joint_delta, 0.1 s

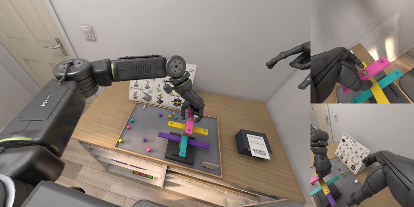R joints 125 68 -105 98 128 -65 13, 493 -241 478, -21 45 -87, 90 43 0, 81, tips 12 -10 103, 20 89 104, 5 87 106, -9 34 55, -18 33 50. L joints 87 25 -90 91 121 -64 -32, 435 -37 280, -29 1 -96, 9 100 -2, 21, tips 13 -16 105, 12 -62 105, 6 -36 62, -8 -33 55, -18 -33 50. Torso joints 804. Base. Camera 131 19 673, 65 17 -74, 26 -97 0

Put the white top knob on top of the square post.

R497497498502495505501494t500510501i500490501m500494499r500500500l500500500 L502499502497502497500501t500500500i500500500m500500500r500500500l500500500 B500500500
